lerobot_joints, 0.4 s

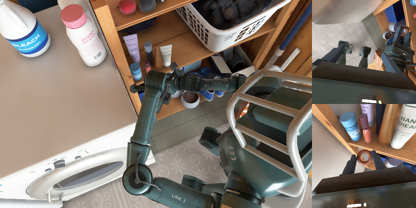R joints 13 25 -22 131 -4 -89 42, 487 -226 764, 79 -15 -59, -21 -98 -3, 46. L joints 100 4 -81 85 -81 101 -97, 413 -56 893, 0 0 -100, 0 -100 0, 110. Torso joints 212. Camera 228 261 1778, 21 -33 -92, -92 -38 -7
{"right_j1.pos": 13.2, "right_j2.pos": 25.2, "right_j3.pos": -22.4, "right_j4.pos": 130.6, "right_j5.pos": -4.2, "right_j6.pos": -89.1, "right_j7.pos": 42.1, "right_grip.pos": 42, "left_j1.pos": 99.7, "left_j2.pos": 4.5, "left_j3.pos": -80.7, "left_j4.pos": 85.5, "left_j5.pos": -81.0, "left_j6.pos": 100.7, "left_j7.pos": -97.4, "left_grip.pos": 100, "t1.pos": 211.8}

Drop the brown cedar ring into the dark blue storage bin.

{"right_j1.pos": 13.3, "right_j2.pos": 25.2, "right_j3.pos": -22.4, "right_j4.pos": 130.5, "right_j5.pos": -4.2, "right_j6.pos": -89.1, "right_j7.pos": 42.1, "right_grip.pos": 36, "left_j1.pos": 99.6, "left_j2.pos": 4.4, "left_j3.pos": -80.5, "left_j4.pos": 85.5, "left_j5.pos": -81.1, "left_j6.pos": 100.8, "left_j7.pos": -97.3, "left_grip.pos": 100, "t1.pos": 171.7}
